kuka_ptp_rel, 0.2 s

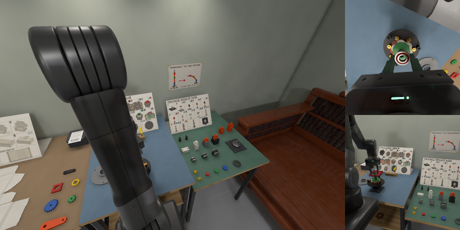R joints -14 20 118 0 41 -11, 371 12 157, 0 0 -100, -42 91 0, 41. Torso joints 482. Base. Camera -87 -29 740, 77 -27 -58, -33 -94 0

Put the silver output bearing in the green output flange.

PTP_REL {A1 0.46, A2 1.22, A3 0.19, A4 -0.01, A5 -1.42, A6 -0.45}
GRIP(30.9)
